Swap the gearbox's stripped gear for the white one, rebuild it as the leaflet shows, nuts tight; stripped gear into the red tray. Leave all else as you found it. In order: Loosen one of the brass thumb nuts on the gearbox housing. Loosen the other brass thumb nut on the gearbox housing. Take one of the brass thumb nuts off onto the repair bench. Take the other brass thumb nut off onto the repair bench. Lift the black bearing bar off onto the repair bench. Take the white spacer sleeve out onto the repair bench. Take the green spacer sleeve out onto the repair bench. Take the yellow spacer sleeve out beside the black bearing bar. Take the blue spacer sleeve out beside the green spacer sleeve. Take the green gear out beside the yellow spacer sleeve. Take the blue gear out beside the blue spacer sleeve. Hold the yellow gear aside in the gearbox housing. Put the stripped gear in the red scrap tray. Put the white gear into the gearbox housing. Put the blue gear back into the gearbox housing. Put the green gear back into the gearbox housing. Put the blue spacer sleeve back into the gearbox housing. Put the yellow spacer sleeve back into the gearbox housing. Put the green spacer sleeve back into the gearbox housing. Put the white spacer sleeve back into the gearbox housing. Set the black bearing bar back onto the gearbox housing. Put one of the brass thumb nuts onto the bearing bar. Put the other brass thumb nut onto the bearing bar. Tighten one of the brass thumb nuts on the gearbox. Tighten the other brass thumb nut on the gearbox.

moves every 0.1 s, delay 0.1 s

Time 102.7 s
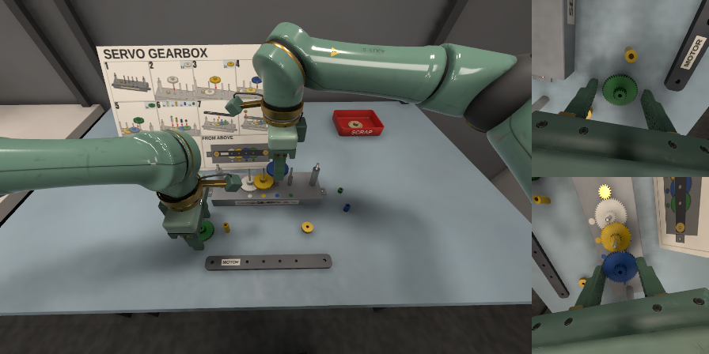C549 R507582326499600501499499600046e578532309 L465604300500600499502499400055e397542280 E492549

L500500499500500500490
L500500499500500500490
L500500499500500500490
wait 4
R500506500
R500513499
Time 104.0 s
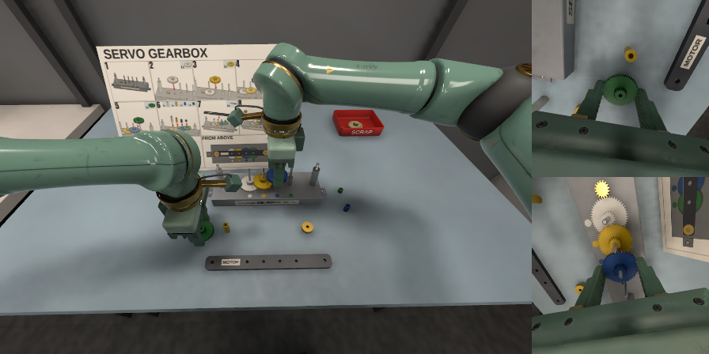C549 R507589327499600501499499600046e578536310 L465604299500600499502499400046e397542280 E492549

hold
R500501499500500500514 L500498500
L500489500
R500499500 L500477500
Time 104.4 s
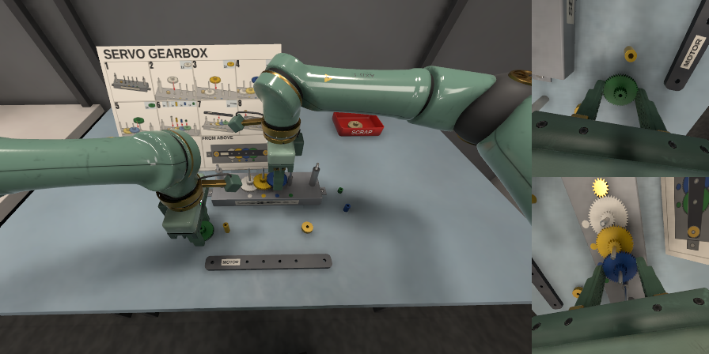C549 R507591327499600501499499600046e578537310 L465604299500600499502499400046e397542280 E492549

R500488500 L500463499
R501476499500500500469 L502453500
R507465497 L511450505e509467503
R515462495 L521456511e521471509
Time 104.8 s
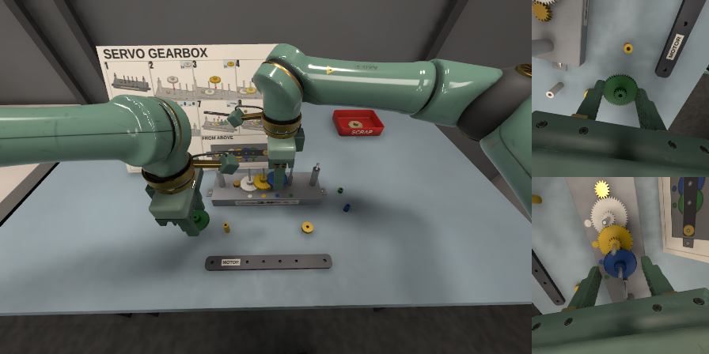C549 R508587326499600501499499600045e578534309 L466590300500600500502500400046e397531279 E492549

R531474491 L534472519e535482517
R545489485 L544487524
R553498483 L549496527
R553501483 L550499527
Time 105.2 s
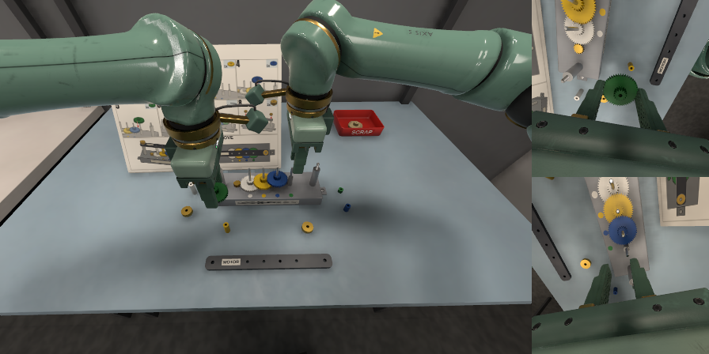C549 R520576323499600501499499600029e590528305 L479577307500600498502498400046e411523286 E492549

R552505483 L550500526
R549511484 L550500527
R539526487 L549501527
R526538491 L545503525
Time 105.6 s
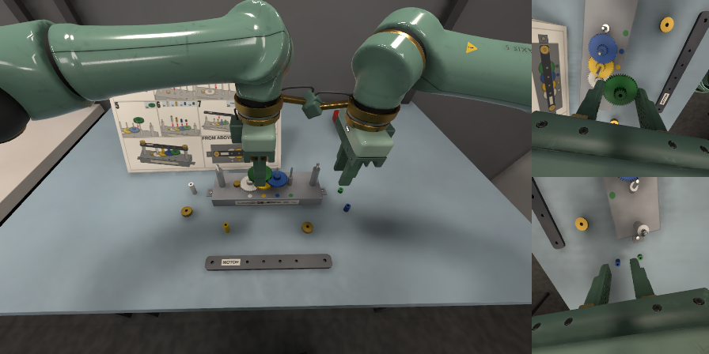C549 R539577317499600501499499600029e611531294 L497576317499600498502498400046e434523292 E492549

R512535495e511514491 L532507518
R504525498e504508497 L519510511
R500513499 L507508505
L502504501
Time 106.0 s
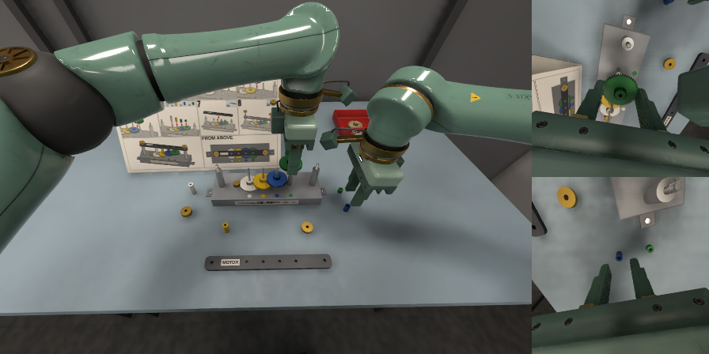C549 R549592314499600501499499600029e617537289 L514578327500600499502499400046e451527293 E492549

hold
hold
R499510499 L500502499
R499520498 L500504500
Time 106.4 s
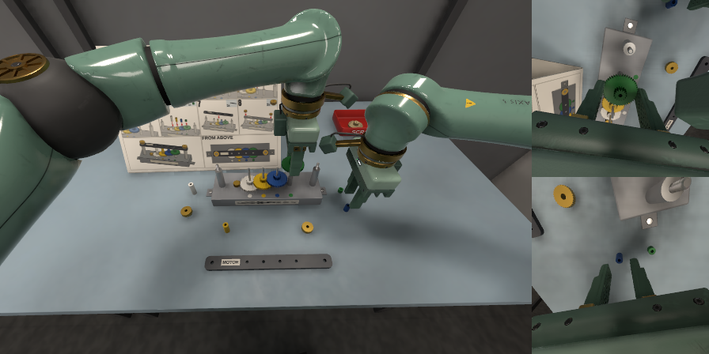C549 R549593314500600501499499600029e617537289 L515579327500600499502499400046e452527293 E492549

R500522498 L500505500
R500517499 L500505499
R500510499 L500504499
L499504499
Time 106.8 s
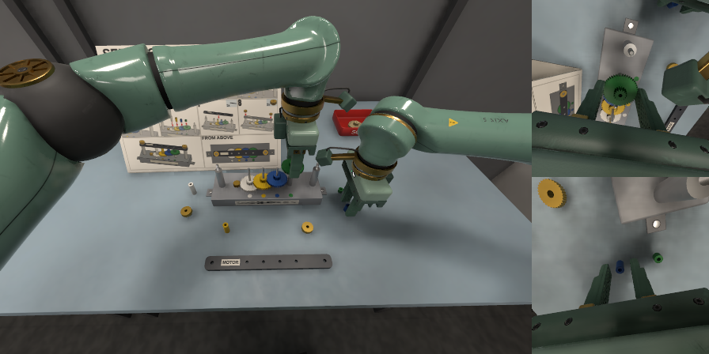C549 R548601313500600501499499600029e616541289 L515581327500600499502499400046e452528293 E492549

L500503499
hold
hold
R500499499500500500471
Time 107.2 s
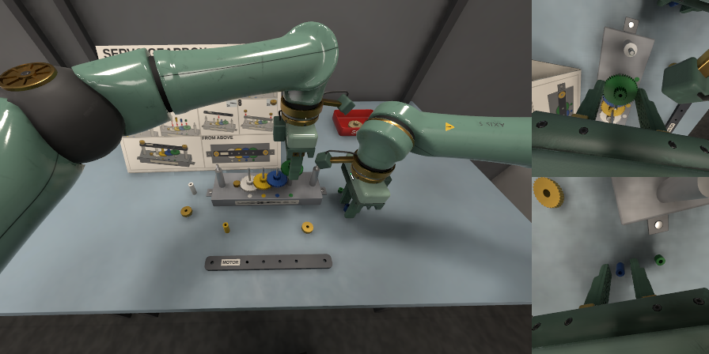C549 R548602313500600501499499600029e617542289 L514583327500600499502499400046e451529293 E492549

hold
hold
hold
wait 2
L500508499
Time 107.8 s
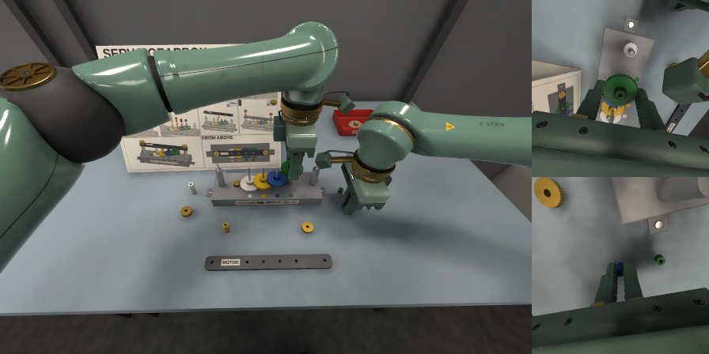C549 R548602313500600501499499600011e617542289 L514583327500600499502499400046e452529293 E492549

L500516499
L501517499
L501513499
L501507499
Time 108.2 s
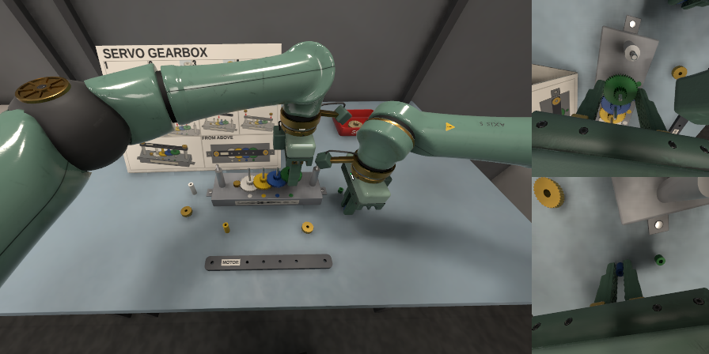C549 R549602313500600501499499600011e617542289 L514588327500600499502499400046e451532293 E492549

L500502499500499499514
hold
L500501500500500500500
L500499500
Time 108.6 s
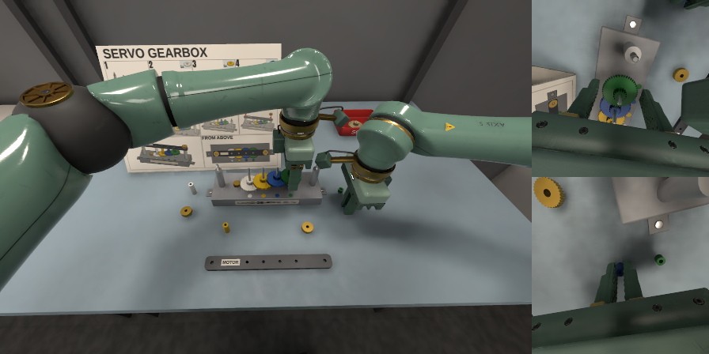C549 R548602313500600501499499600011e617542289 L514590327500600499503499400060e451534294 E492549

R500497500 L500497499
R500489500 L500488499
R500478500 L498477499500500500469
R500464499 L491469493
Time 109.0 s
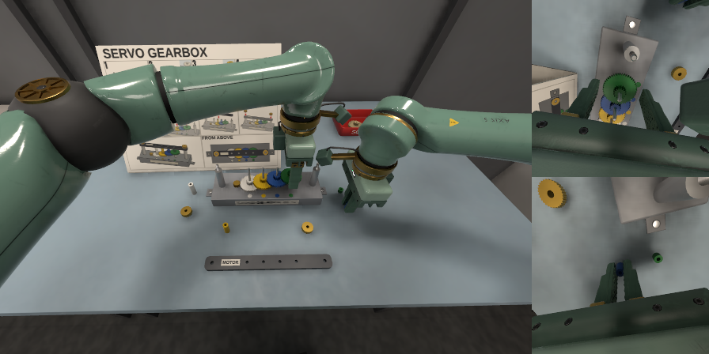C549 R548599313499600501499499600011e617541289 L515586327500600499502499400060e451533293 E492549

R498454500 L482469485
R489452502 L470480477
R478457506 L460492470500500500500
R464472511e468480524 L455499467
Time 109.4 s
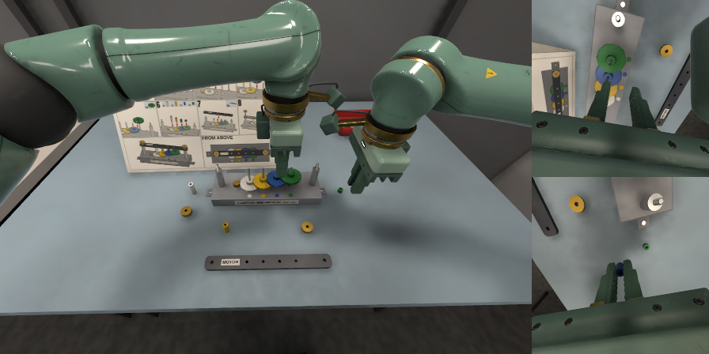C549 R547583314499600501499499600011e615533290 L507577322500600500502500400029e441524293 E492549

R453487515e458488529 L455501466
R448496516e453495529 L456505467
R447499516 L459512469
R448500516 L468526475
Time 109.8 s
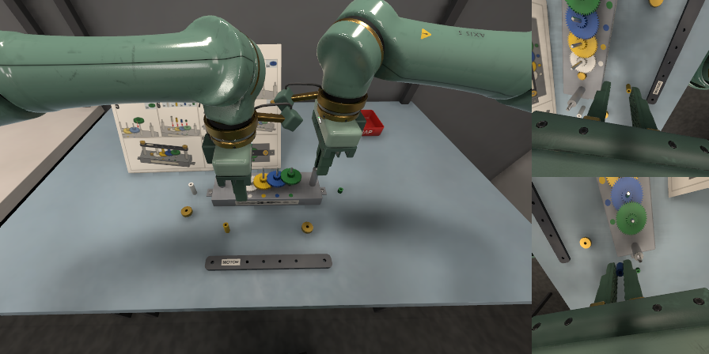C549 R526575320500600500499500600011e598528301 L487578306501600501502501400029e419523289 E492549

R452502515 L479537483
R465507512 L490536491
R480510507 L497526496
R492507502 L500513499
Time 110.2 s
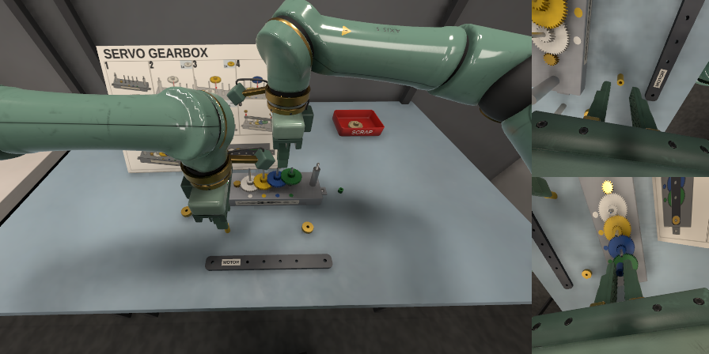C549 R509577326500600500499500600011e580527308 L479592300500600500502500400029e409531286 E492549

R498503500
hold
hold
R500501500 L500508499
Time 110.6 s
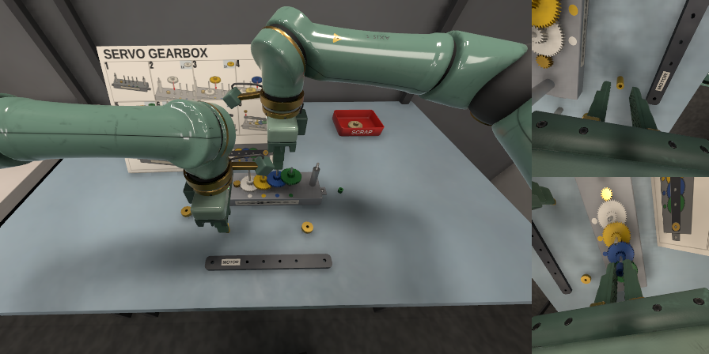C549 R507578326499600500499500600011e578529309 L479594300500600500502500400029e409533287 E492549

R500503500 L500516499
R500505500 L499518499
R500505499 L499514500
R500504499 L500508499
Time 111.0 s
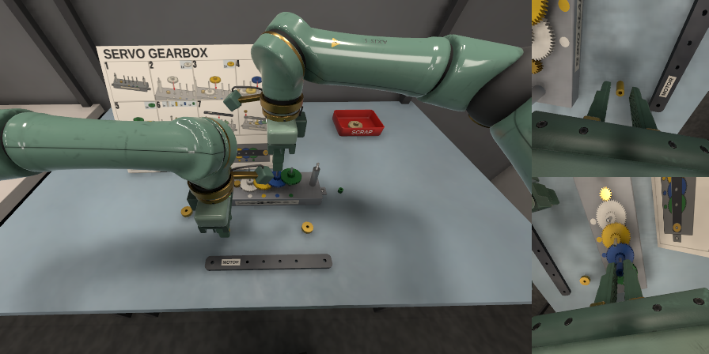C549 R507580327499600500499500600011e578530309 L479600300500600499502499400029e409537287 E492549

R500503499
hold
hold
L500499500500500500471
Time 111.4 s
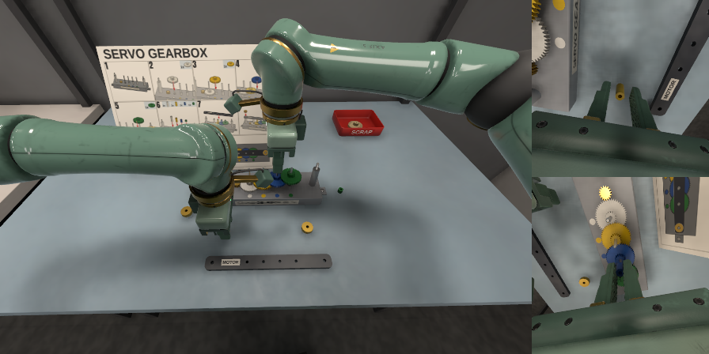C549 R507581326499600500499500600011e578531309 L479602300500600500502500400029e409539287 E492549

hold
hold
hold
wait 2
R500506499
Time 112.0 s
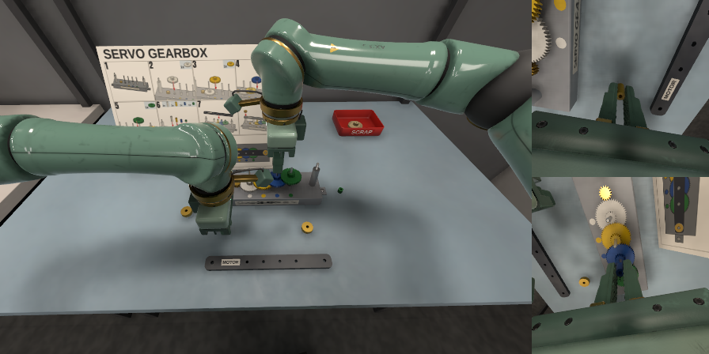C549 R507581326499600500499500600011e578531309 L479602300500600500502500400011e409539287 E492549

R500512499
R500513499 L500500499
R500509499
R500504499
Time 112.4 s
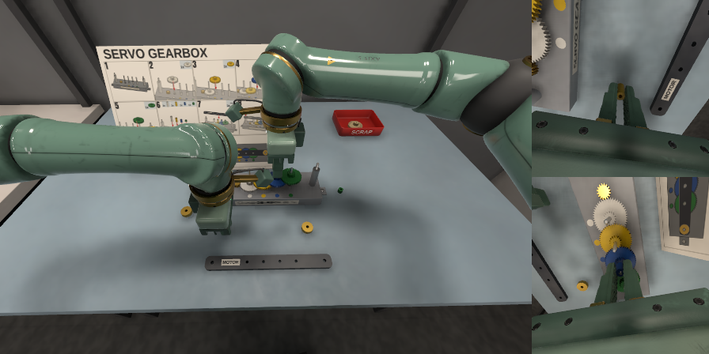C549 R507586326499600500499500600011e578533309 L479602300500600500502500400011e409539287 E492549

R500501499500499500514 L500498499
L500491500
R500499499 L500482500e500492500
R500490500 L500471500e499483499
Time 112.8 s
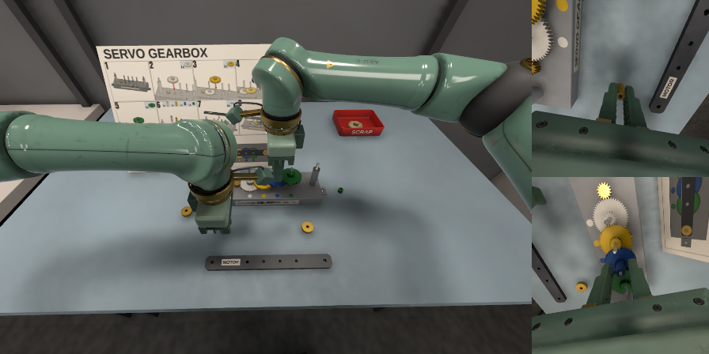C549 R507586326499600500498500600025e578534309 L479599300500600500502500400011e409538287 E492549

R502480500 L500462500
R513474500 L502455503
R526476499500501500504 L506456507
R538485501 L515466518
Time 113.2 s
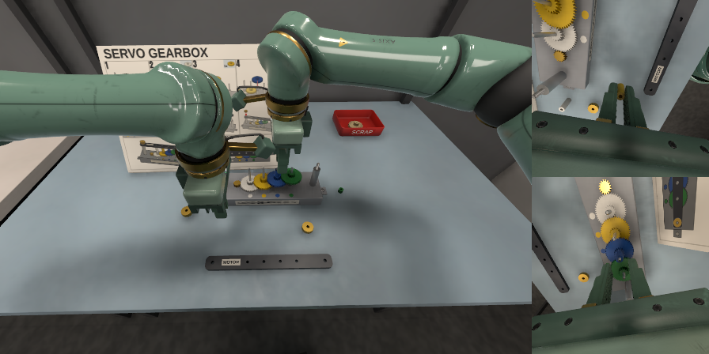C549 R511578326499600501498499600029e580530309 L480582301500600500502500400011e409527286 E492549

R546494501 L523478529
R551499501 L527489536
R551501501 L529496537
R548507500 L528501536
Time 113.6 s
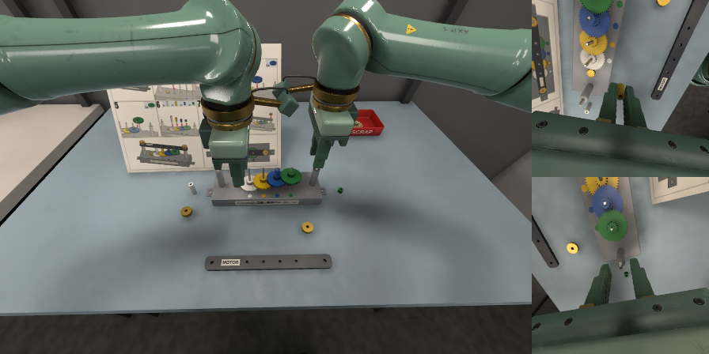C549 R531576327499600501499499600029e596528302 L489574314500600498502498400011e420521289 E492549

R544515500 L525503533
R533528500 L518507524
R520536500 L510509513
R508532499 L503508506
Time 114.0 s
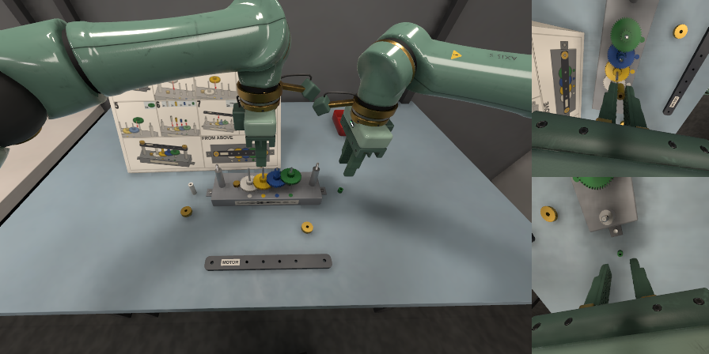C549 R547585328499600501499499600029e610532294 L498576326500600499502499400011e434524292 E492549

R502521499
R500511500 L500500499
hold
hold
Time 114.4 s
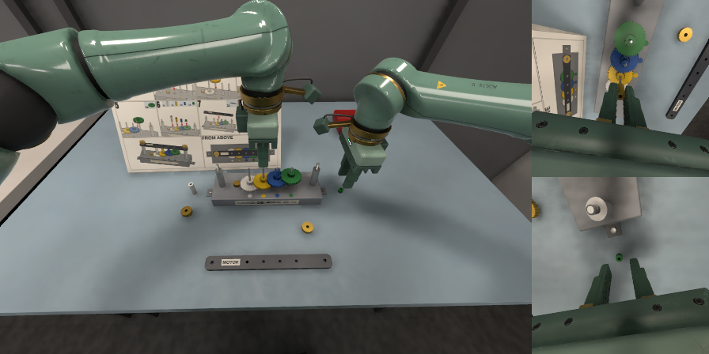C549 R548593328500600500499500600029e612537293 L499577327500600500502500400011e435525293 E492549

R500499499
R500501499
R500510498 L500501500
R500520498 L500503500
R500523498 L500505499
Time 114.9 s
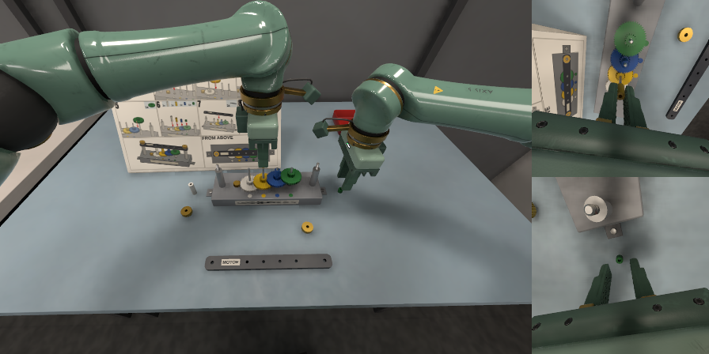C549 R548596327500600501499499600029e612538293 L498578327500600500502500400011e435526293 E492549

R500519499 L500505499
R500511499 L500504499
L500503499
hold
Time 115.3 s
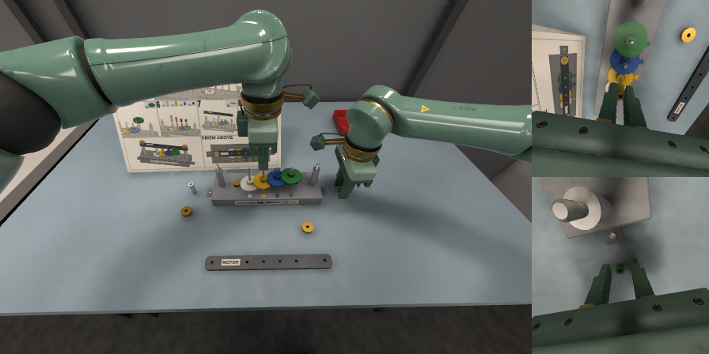C549 R548603327500600501499499600029e612542293 L498580327500600500502500400011e435527293 E492549

hold
R500499499500500500471
hold
hold
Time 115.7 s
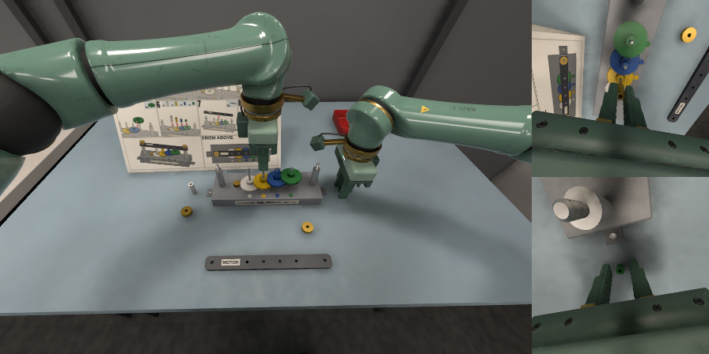C549 R548603327500600501499499600013e612542293 L498580327500600500502500400011e435527293 E492549

hold
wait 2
L500509500
R500498500 L500517499
R500491500 L500518499
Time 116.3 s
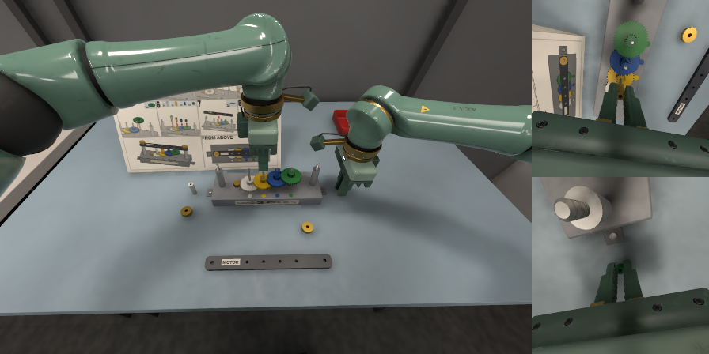C549 R548603327500600501499499600011e612542293 L498581327500600500502500400011e435528293 E492549

R500481500e500488500 L500513499
R500468499e501481499 L500506499
R499458499 L500502499500500500514
R496453500
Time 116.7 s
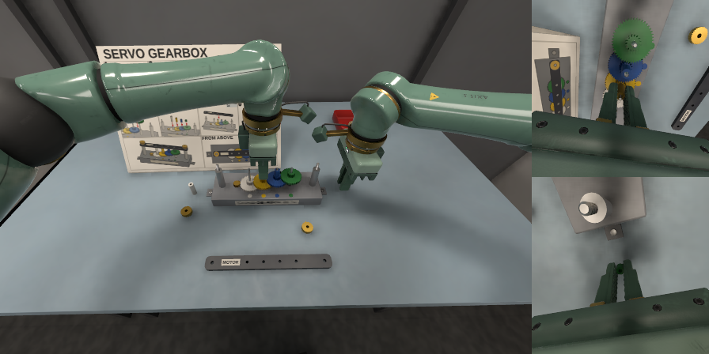C549 R548595327500600501499499600011e612537293 L498587327500600500502500400011e435532294 E492549

R490454500 L500499499
R476464499 L500489500
R462476499 L498479500
R453488499 L487474499
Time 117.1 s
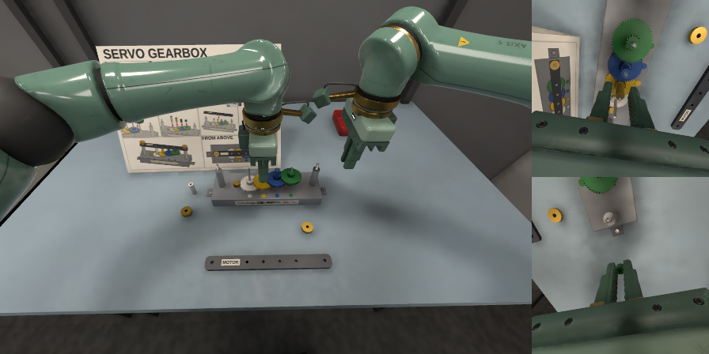C549 R545579327499600501499499600011e608529295 L498587327500600499502499400025e435531294 E492549

R450496499 L474474499500500500504
R451501499 L461484499
R456505499 L453494499
R471510499 L449499499
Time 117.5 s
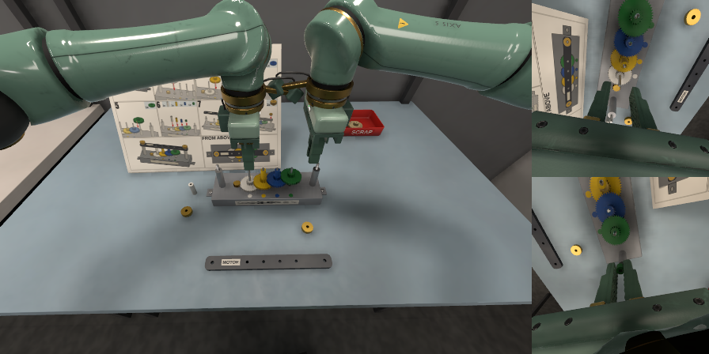C549 R523574327500600500499500600011e591527305 L489577327500600500502500400029e426525291 E492549

R488513499 L449500499
R498510499 L450504499
L452510499
L461523499e471522487
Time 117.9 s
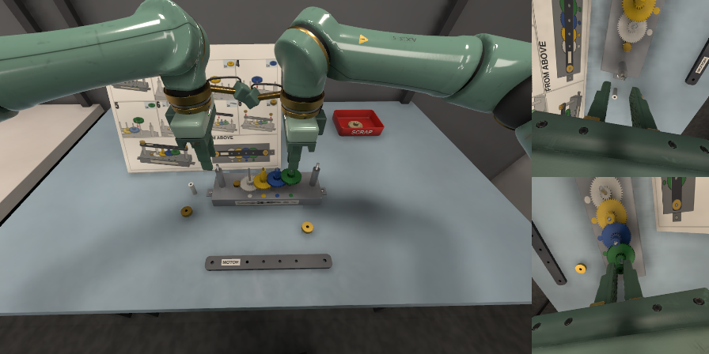C549 R515579326499600500499500600011e585530307 L467577326501600500502500400029e408527285 E492549

R500499500 L474533499
L487531499
L495522499500500500500
L499511499
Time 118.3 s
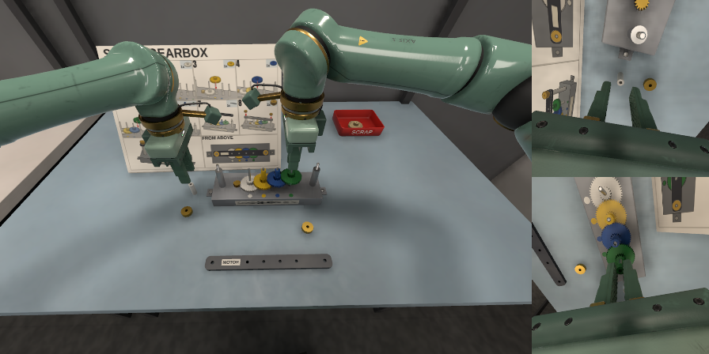C549 R515579327499600500499500600011e585530307 L455589326500600499502499400029e399536281 E492549

hold
hold
hold
R500502499 L501508499
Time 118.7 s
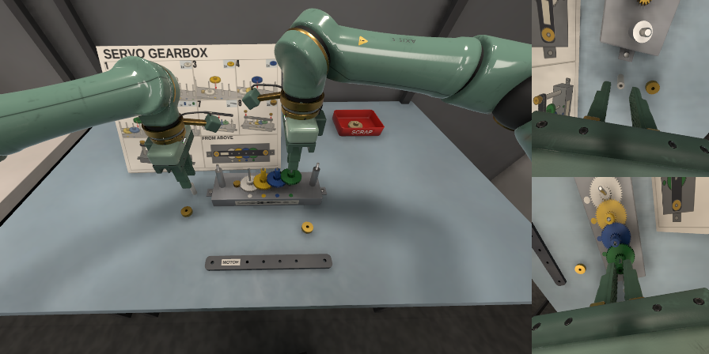C549 R515579327499600500499500600011e585530307 L454592326501600499502499400029e398538281 E492549

R500504499 L501516499
R500505500 L500518499
R500504500 L500514499
R500504499 L500507499
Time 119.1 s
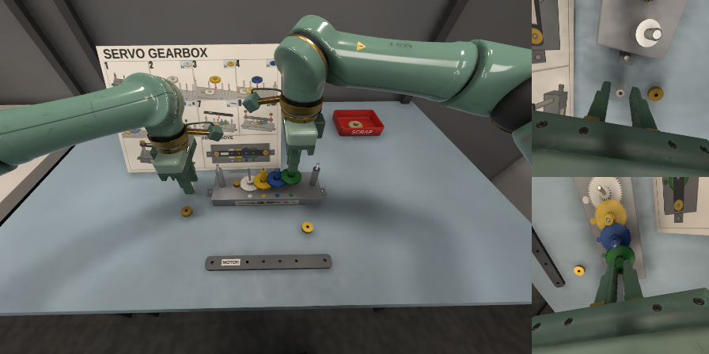C549 R515581327499600500499500600011e585531307 L455598326500600499502499400029e399542281 E492549

R500503499 L500502499
hold
hold
R500500499 L500499499500500500471
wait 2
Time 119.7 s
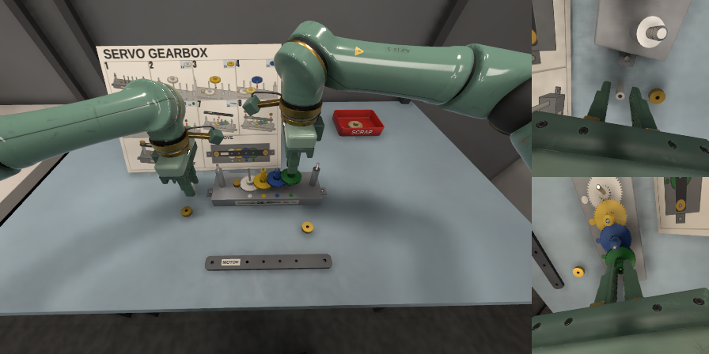C549 R515582327500600500499500600011e585532307 L454599326500600499502499400029e398543281 E492549

hold
hold
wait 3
R500502500
R500506499
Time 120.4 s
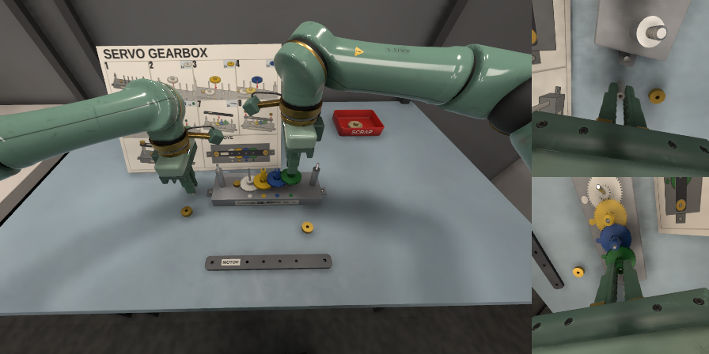C549 R515582327499600500499500600011e585532307 L454599326500600499502499400011e398543281 E492549

R500507499
R500505500
R500503500
R500501499500499501514
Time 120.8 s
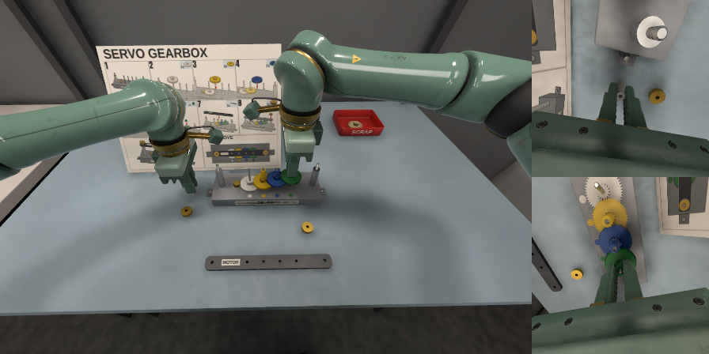C549 R515585327500600500499500600011e585533308 L454599326500600499502499400011e398543281 E492549

hold
R500500500500500500500
hold
R500497499 L500498500
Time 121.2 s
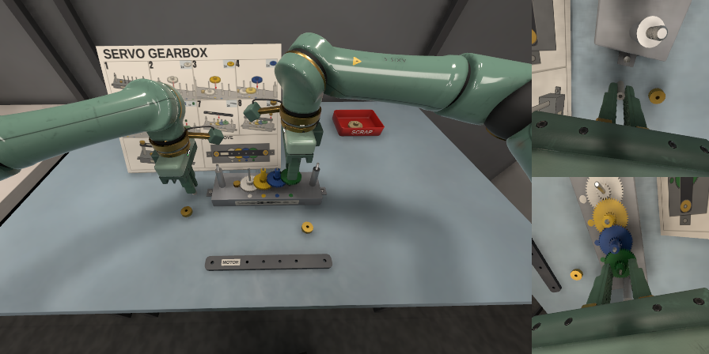C549 R515585327499600500498500600025e585534307 L454599326500600499502499400011e398543281 E492549

R501489499 L500490500
R500480497500500500519 L500480499
R495477483 L500467499
R490481466 L501456499
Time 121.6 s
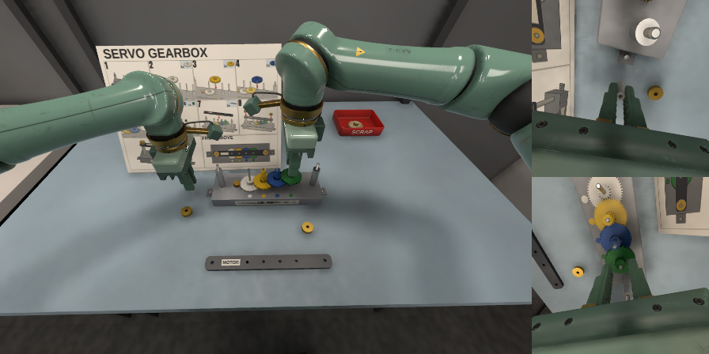C549 R515581326499600500498500600027e585531307 L454595326500600499502499400011e398540281 E492549

R487489456 L506451499
R486496451 L513454499
R486499449 L528466500
R486501448e482502505 L542480501
